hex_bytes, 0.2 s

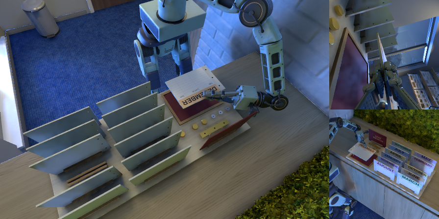R 191 584 398, -100 0 8, 0 -100 0, 3. Base. Camera 687, 2 87 49, 100 -3 0

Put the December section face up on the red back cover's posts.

8847C67F67EC8127FAFFF800800800
